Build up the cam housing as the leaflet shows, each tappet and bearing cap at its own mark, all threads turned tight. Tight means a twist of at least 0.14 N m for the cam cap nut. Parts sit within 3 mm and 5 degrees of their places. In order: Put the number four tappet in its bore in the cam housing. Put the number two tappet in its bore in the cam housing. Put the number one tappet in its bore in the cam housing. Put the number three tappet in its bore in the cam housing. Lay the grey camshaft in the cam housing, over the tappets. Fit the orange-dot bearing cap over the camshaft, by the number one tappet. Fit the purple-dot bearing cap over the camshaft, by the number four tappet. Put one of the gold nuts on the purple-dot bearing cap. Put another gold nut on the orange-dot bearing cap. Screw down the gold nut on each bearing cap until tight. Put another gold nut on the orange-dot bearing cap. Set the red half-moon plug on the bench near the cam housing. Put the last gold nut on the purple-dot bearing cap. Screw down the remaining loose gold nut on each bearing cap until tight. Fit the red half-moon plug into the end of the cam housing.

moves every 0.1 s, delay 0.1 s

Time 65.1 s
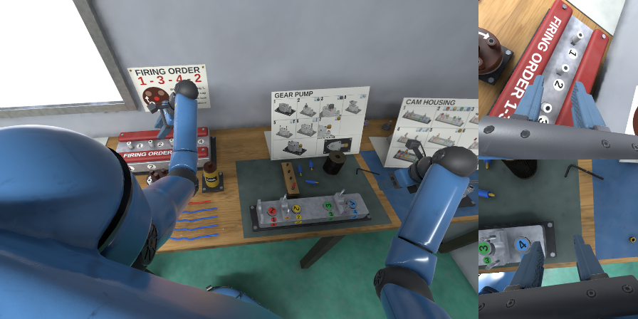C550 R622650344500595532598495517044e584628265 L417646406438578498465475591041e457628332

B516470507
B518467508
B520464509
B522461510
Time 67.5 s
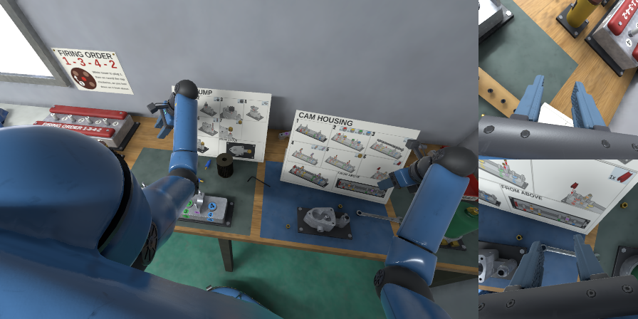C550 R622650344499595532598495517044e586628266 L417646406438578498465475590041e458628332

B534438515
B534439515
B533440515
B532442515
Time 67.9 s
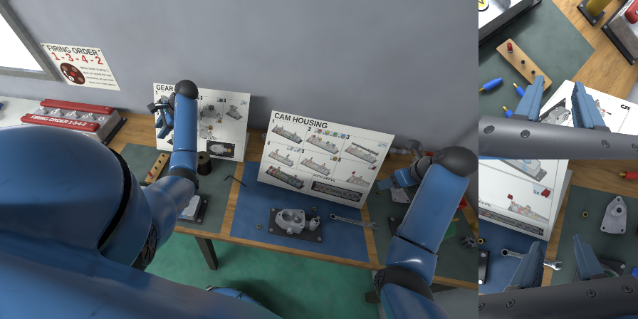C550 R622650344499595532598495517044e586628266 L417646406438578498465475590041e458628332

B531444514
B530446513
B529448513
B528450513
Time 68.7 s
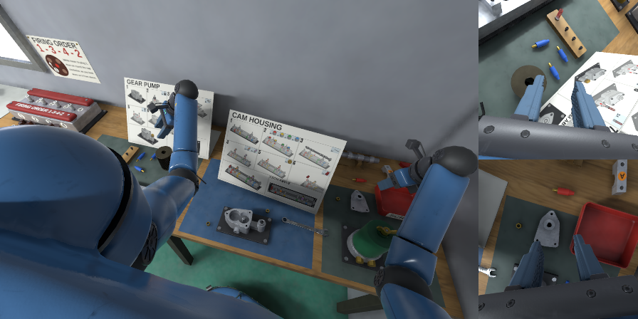C550 R622651344499595532598495517044e584628265 L417646406438578498465475591041e457628332

B520463509
L499500500 B518466508
B517470508
B515473507
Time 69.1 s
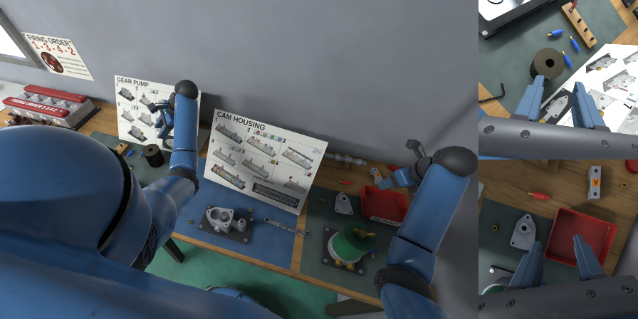C550 R622651344499595532598495517044e583628265 L417646406438578498465475591041e456628332

B513476506
B511480505
B509484504
B507487503
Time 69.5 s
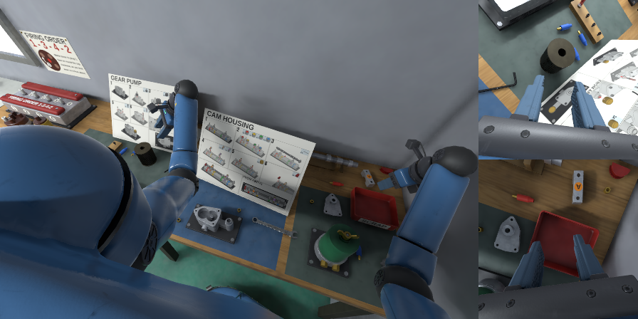C550 R622651344499595532598495517044e583628265 L417646406438578498465475591041e455628332

B505490502
B503494502
hold
hold
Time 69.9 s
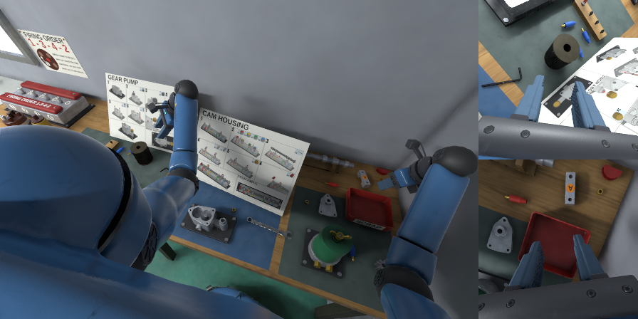C550 R622651344499595532598495517044e582628265 L417646406438578498465475591041e454628333

hold
R501502506503500500500
R505506512506501500500
R509511520510502500500
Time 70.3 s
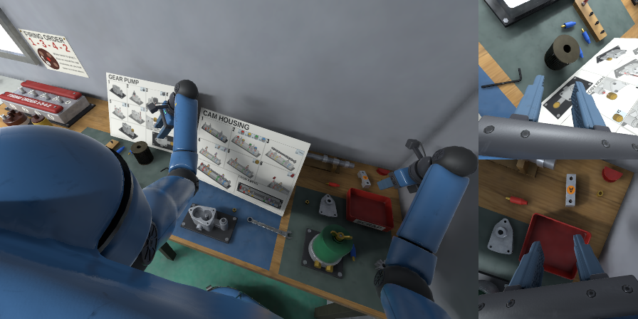C550 R623651346500594535598494517044e583628265 L417646406438578498465475591041e455628332

R511514527514503501500
R511517530516504502500
R510519531516505503500
R508520528515505504500
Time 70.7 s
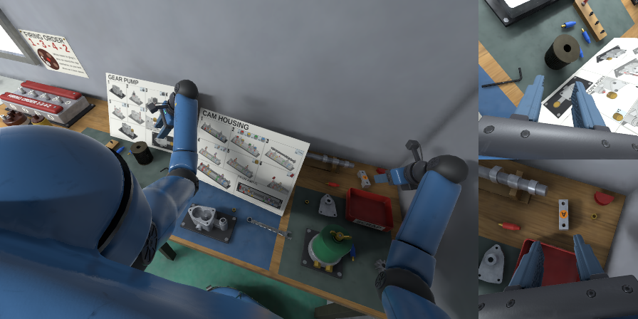C550 R627658358500585553599493511044e583629264 L417646406438578498465475591041e455628332

R506519523513505505500
R504520517508504505500
R502520512505502503500
R500518508503501501500
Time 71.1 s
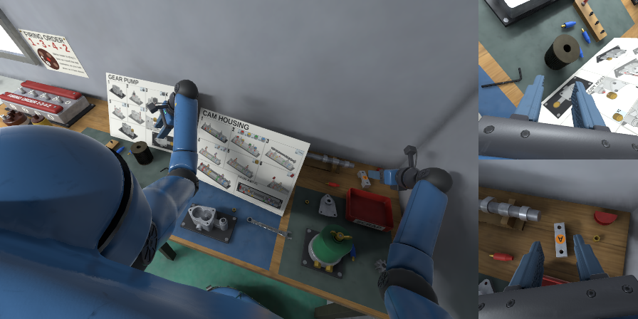C550 R630667368498575566600499504044e584627264 L417646406438578498465475591041e455628332

R499514505
R499506503
hold
R500500499
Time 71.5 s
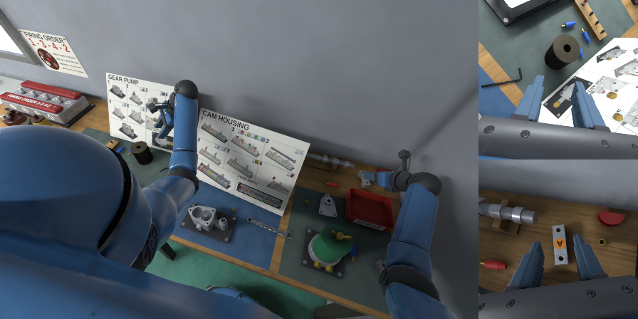C550 R630672370498574567600500503044e585627265 L417646406438578498465475591041e455628332

hold
hold
hold
R499505502500502501496
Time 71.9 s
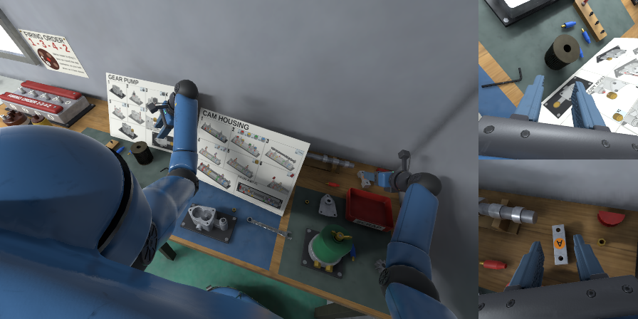C550 R630672370498574567600499503044e584627265 L417646406438578498465475591041e455628332

R499512503500503501492
R499517504499503500500
R500519505499503500500
R500516506500503501500
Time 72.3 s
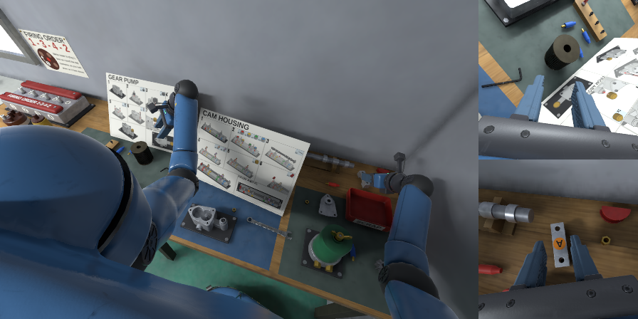C550 R630679372501575566600500499036e584625267 L417646406438578498465475591041e455628332

R500511505
R500506502
R500501500500500500464
hold
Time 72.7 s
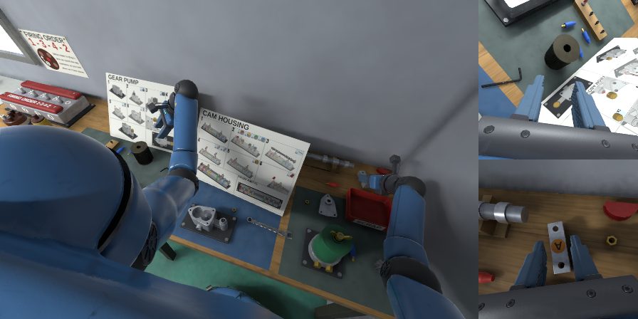C550 R630683373501575566600501497036e585624269 L417646406438578498465475591041e455628332

R500499500500499499500
hold
hold
hold
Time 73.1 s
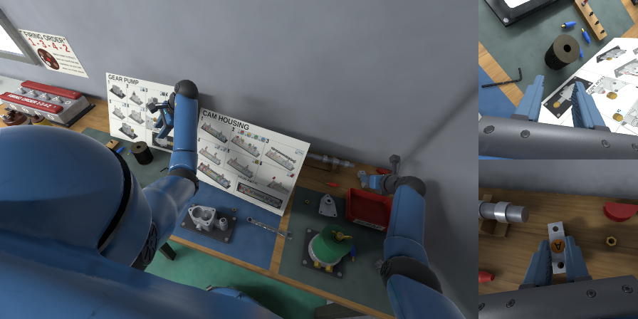C550 R630682373501575566600500498021e585624269 L417646406438578498465475591041e455628332

R500500499
hold
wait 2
R500491500 L500494501505496500500
R500481500 L499488502510492501500
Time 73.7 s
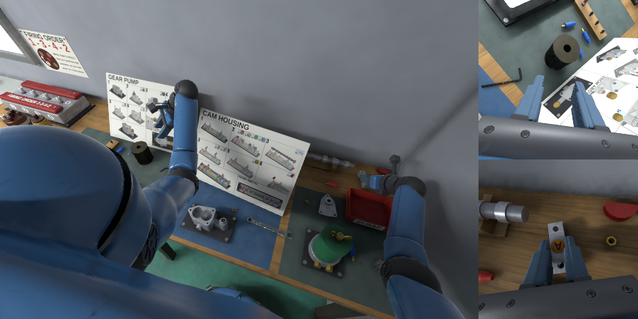C550 R630681373501575566600500498021e585624268 L417645406438578498463472589041e455628332

R498471499501499496500 L498481503516487501500
R493465496502499492500 L498476504522483501500
R482462492503499491500 L498475504523483501500
R472461488504498490500 L498476504521485500500
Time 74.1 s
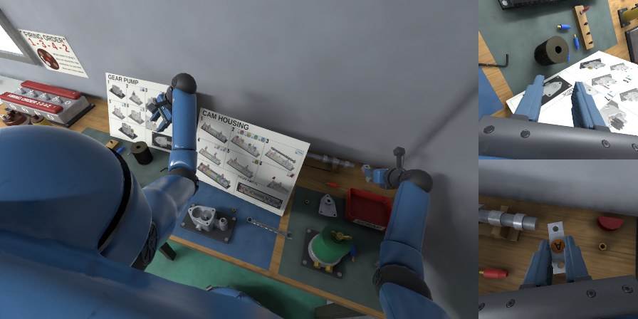C550 R626667371507573568600491499021e579631263 L416636408436577507446448566041e455627333

R463463483503497491500 L498478504519486499500
R455466480502497495500 L499481503518488499500
R449470479501497498500 L499483503516489499500
R447473478500496499500 L499484502514490499500
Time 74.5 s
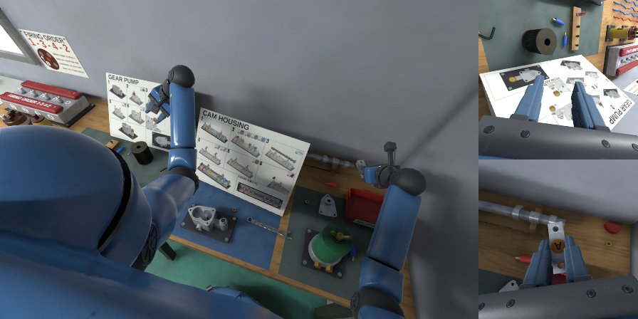C550 R607651363511570571598481503021e568640254 L416627410435575516434435538041e455627334

R446475477500496499500 L499485502513491499500
R445477477500496500500 L499486502513492498500
R445477477500496501500 L499485502513492498500
R445478476500496501500 L499485502513492498500
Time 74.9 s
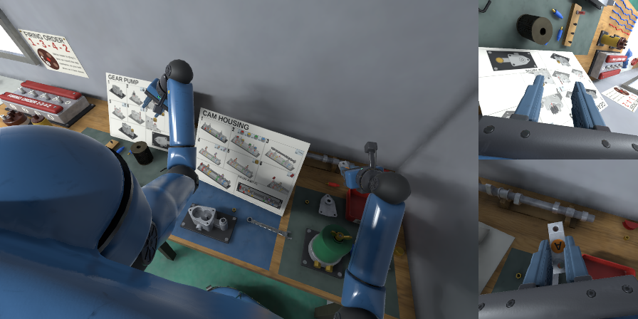C550 R583641353508569572598481508021e558645247 L416621411435573522429432515041e455626334

R444479476500495501500 L500486502512493498500
R444479476499495501500 L499486502512493497500
R445479477500495501500 L499487502512493497500
R445480477500494502500 L499487502512493497500
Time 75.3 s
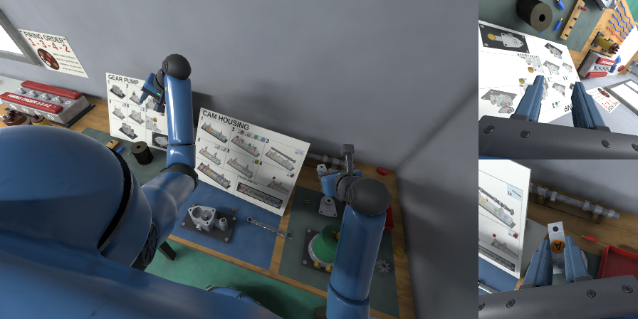C550 R558631342503569572597482514021e551647244 L415615412435571529425434494041e455625335

R450481479500494502500 L499488502511494498500
R458484483500495502500 L499489501509495498500
R469489487500497502500 L500492501506497498500
R478492492500497501500 L500495501504498499500
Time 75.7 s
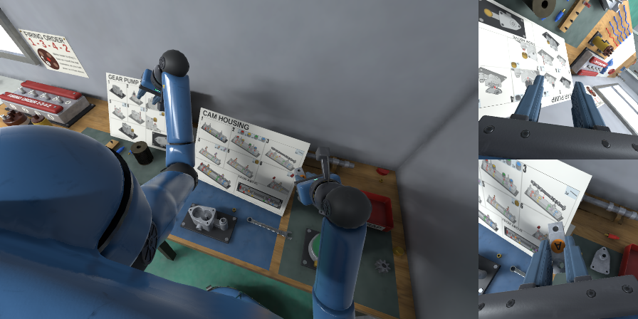C550 R540624334496569572597484520021e546647243 L415610413436569533424439479041e455625336

R488496496
L500499500501499500500
hold
hold
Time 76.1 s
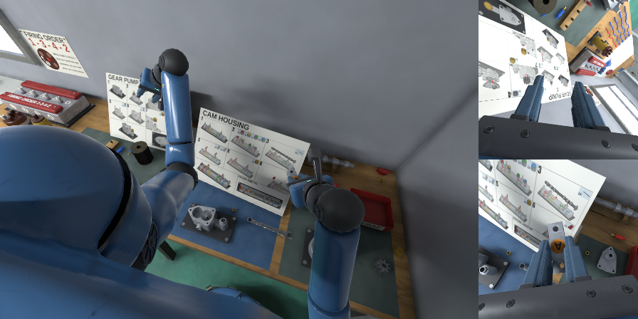C550 R537623333495569572596484522021e545647244 L415609413435568534424440476041e455625336

hold
B500499496
B500498486
B500497475
B500496464
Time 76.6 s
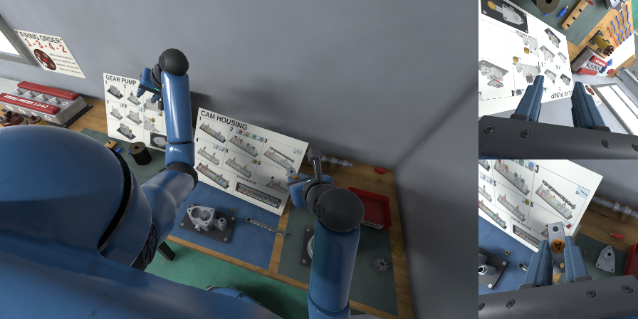C550 R537623333495569572596484522021e546647243 L415610413435568534424440476041e457625336

B501495454
L502499499 B501494445
B500494438
B500493432
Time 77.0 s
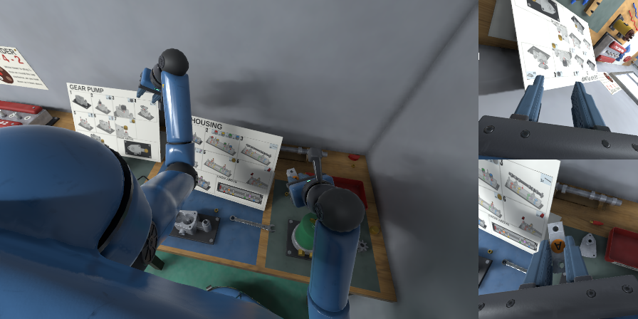C550 R537623333495569572596484522021e546647242 L415610413435568534424440476041e458625336

B500492428
B500492425
B500492423
B500492424
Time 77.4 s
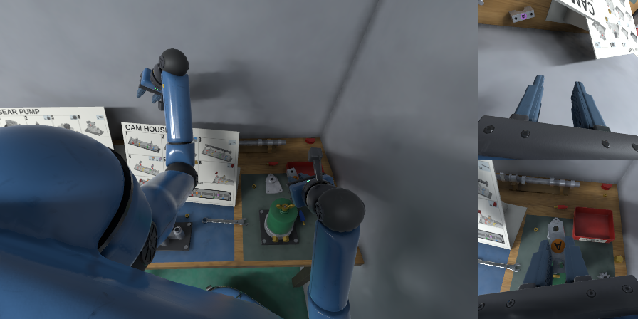C550 R537623333495569572596484522021e546647242 L415609413435568534424439476041e458625336

B500492428
B500493433
B500494437
B500494444
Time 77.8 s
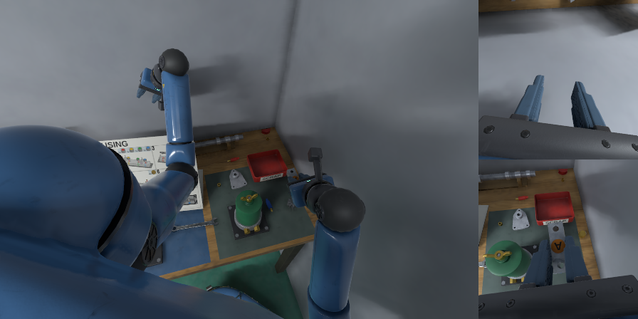C550 R537623333494569572596484522021e545647242 L415609413435568534424439476041e457625336

B500495454
B500496464
B500497474
B500499485
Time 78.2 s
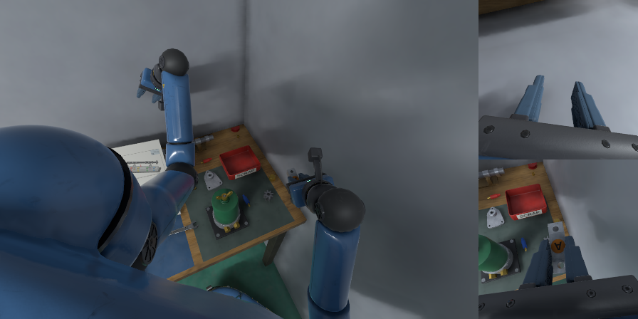C550 R537623333494569572596484522021e545647243 L415609413435568534424439476041e455625336

hold
hold
hold
hold
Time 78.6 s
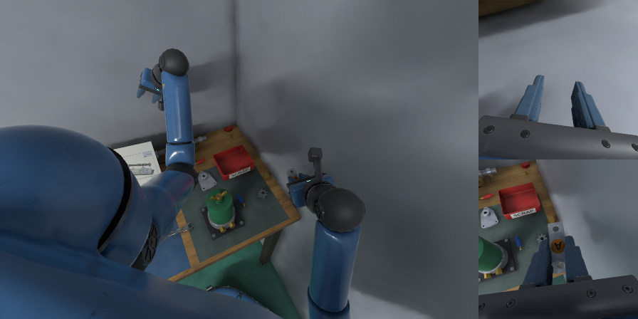C550 R537623333495569572596484522021e545647244 L415610413435568534424440476041e455625335

hold
L503508499495503501500
L505520499488507501500
L507535500481512501500
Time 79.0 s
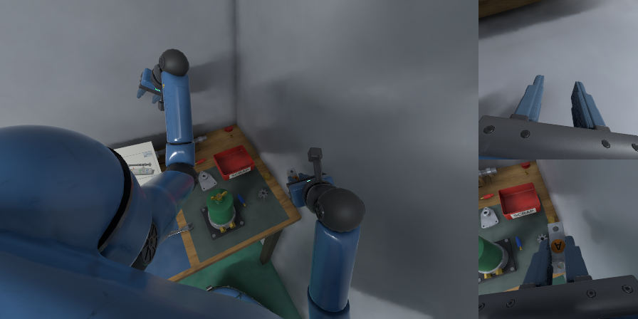C550 R537623333495569572596484522021e545647244 L416612413436570532424438482041e455626335

L509546500475516502500
L511553499471520502500
L512557498468522501500
L510559496468523500500
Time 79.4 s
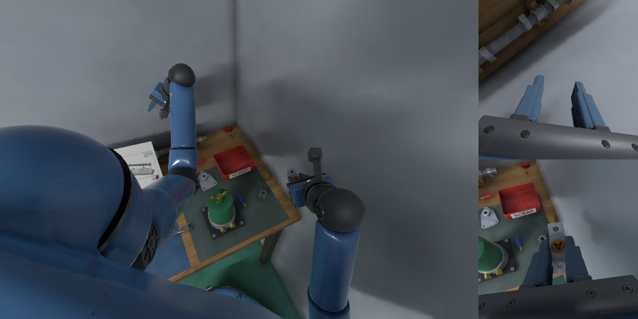C550 R537623333495569572596484522021e545647244 L420634412440578518427437528041e456628332

L507557495469524500500
L502553495470523500500
L497548495473520500500
L491539496479515501500
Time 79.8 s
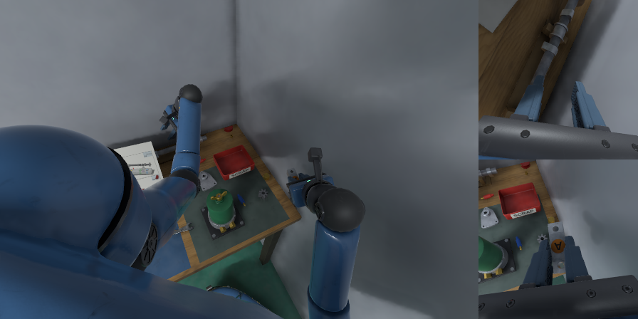C550 R537623333495569572596484522021e545647244 L422659411442582500447463576041e456628333

L488530496486510502500
L488521497494505502500
L490514498
L494507499
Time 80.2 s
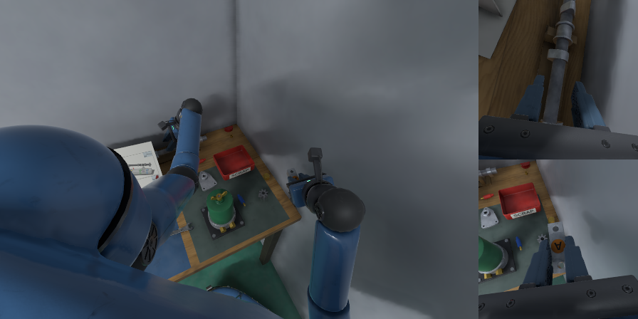C550 R537623333495569572596484522021e545647243 L417671409440579493458476588041e454627333

L498502499
hold
hold
hold
hold
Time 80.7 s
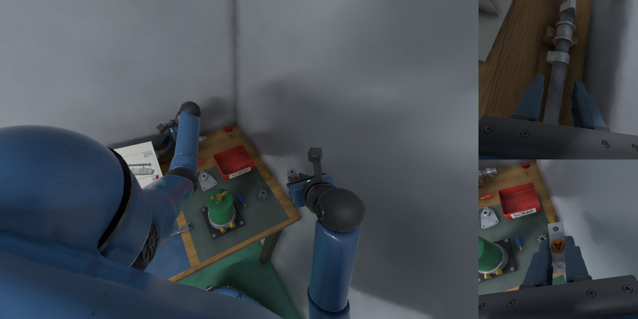C550 R537623333495569572596484522021e545647244 L416672409440580493458476588041e454627333

L499499500
hold
L500499500
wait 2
L497504499500500500497
L493509498
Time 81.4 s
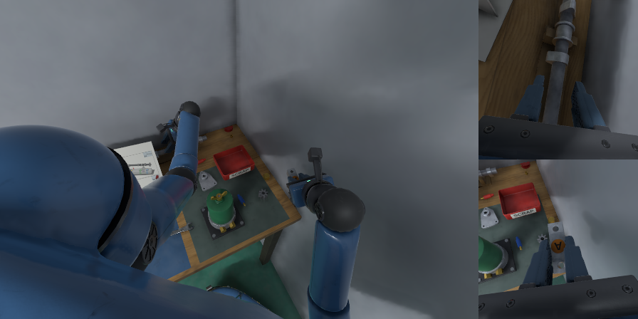C550 R537623333495569572596484522021e545647244 L416672409440580494458476588041e454627333

L490514497499501500500
L489516497
L490513498500501500496
L493509499
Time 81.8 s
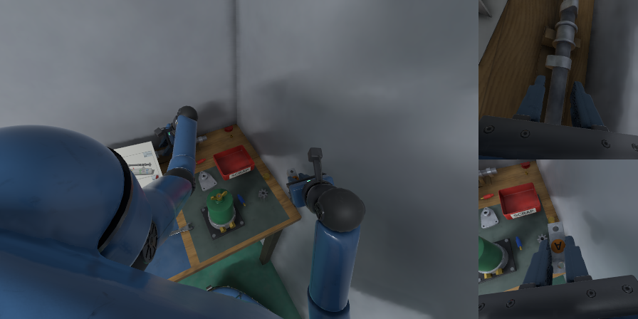C550 R537623333495569572596484522021e545647244 L412679408440579493459476588034e452628332

L496505499500500500500
L499501499500500500466
L500499500
L501499500500499500500
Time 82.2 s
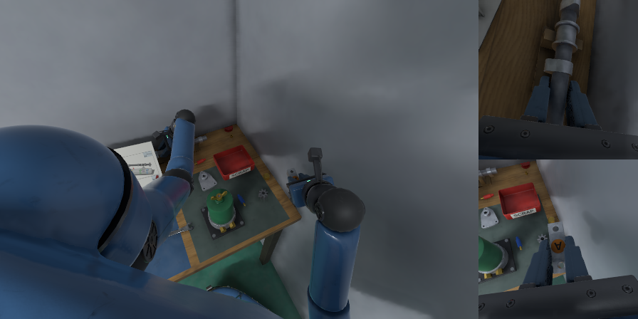C550 R537623333495569572596484522021e545647244 L410681408440579493459476588023e452628332

hold
hold
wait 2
L501494500
L502488500
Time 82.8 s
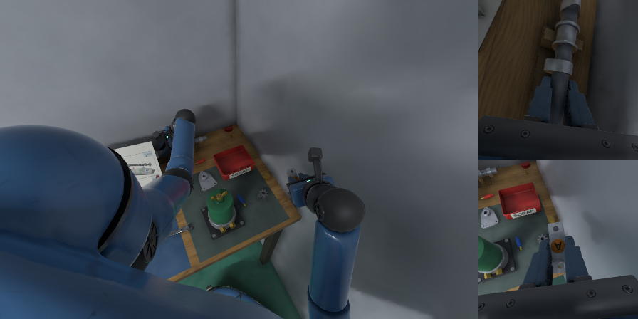C550 R537623333495569572596484522021e545647244 L410681408440579493459476588023e452628332

L502478500
L503469500
L505463499
L505465498
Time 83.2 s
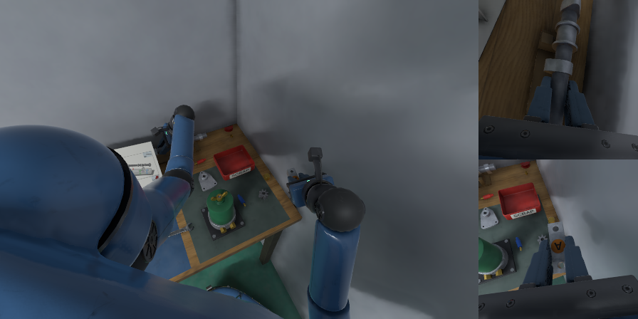C551 R537623333495569572596484522021e545647243 L411674407440580493459477588023e452628331

L503473499
L502483499
L502489500
hold
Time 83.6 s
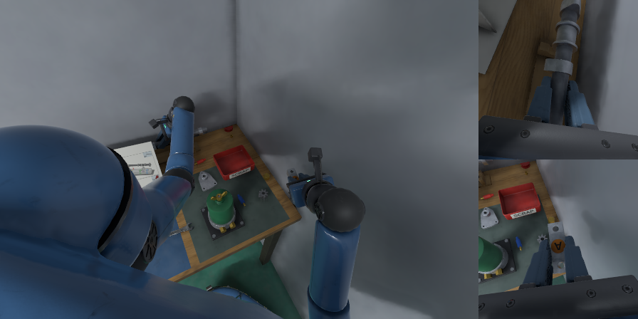C550 R537623333495569572596484522021e545647243 L412666407440580493458477588023e453628332

hold
L501493498
hold
hold
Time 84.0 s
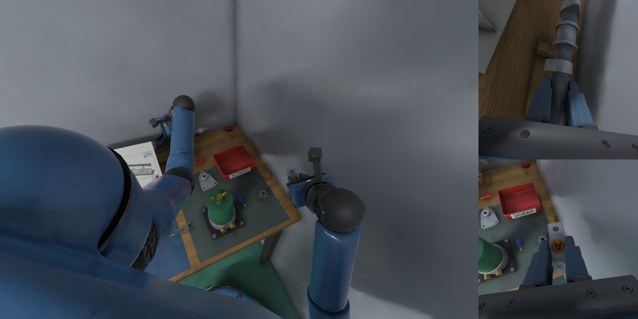C551 R537623333495569572596484522021e545647243 L412665408440580493459477588023e452627332

L502493498
L502492497
hold
hold
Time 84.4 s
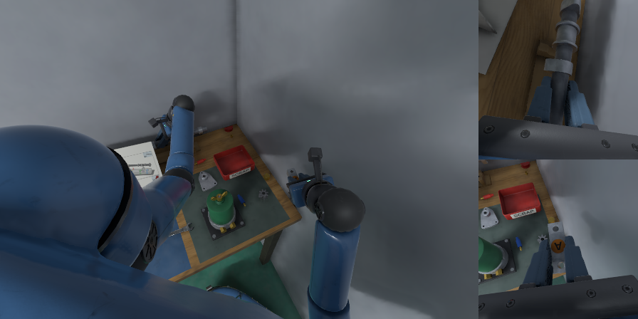C551 R537623333495569572596484522021e545647243 L412665407440580493459477588023e453628332

hold
R500499497 L508493499500499501500
R499499497500499501500 L515494500
R499499496500498501500 L523493502499498502500
R499499495500498502500 L530493503498496502500
